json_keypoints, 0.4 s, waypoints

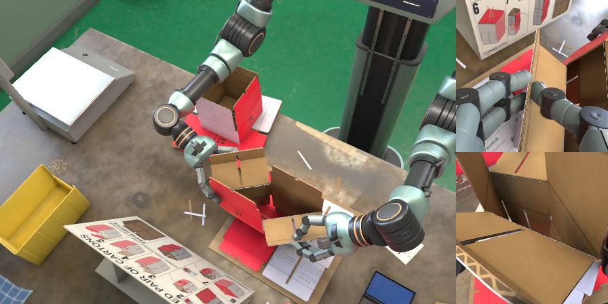R 595 -147 198, 13 92 -36, 97 -20 -16, 104, tips 0 -61 146, 12 60 147, -12 60 147. L 657 78 243, 27 -69 -67, -64 -65 41, 0, tips 0 5 145, 12 -8 145, -12 -8 146. Base. Camera 943 203 1151, -37 -36 -85, -55 83 -12
{"right": {"points": [579.1, -257.3, 241.7, 535.3, -134.0, 208.0, 655.1, -159.1, 188.3], "thumb": [0.0, -61.2, 145.6], "index": [11.5, 59.7, 146.7], "middle": [-11.5, 60.0, 146.5]}, "left": {"points": [624.0, 160.5, 323.2, 650.6, 71.3, 246.8, 663.3, 84.4, 238.6], "thumb": [0.0, 4.9, 144.7], "index": [11.5, -7.9, 145.3], "middle": [-11.5, -8.2, 145.8]}, "base": [0.0, 0.0, 0.000]}

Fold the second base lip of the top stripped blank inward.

{"right": {"points": [543.2, -248.1, 248.2, 497.2, -124.1, 220.8, 613.8, -149.8, 188.3], "thumb": [0.0, -61.5, 145.5], "index": [11.5, 60.0, 146.7], "middle": [-11.5, 60.0, 146.7]}, "left": {"points": [618.4, 164.2, 323.0, 648.2, 76.0, 246.5, 660.3, 89.6, 238.1], "thumb": [0.0, -23.1, 126.7], "index": [11.5, 17.1, 130.3], "middle": [-11.5, 17.8, 130.8]}}
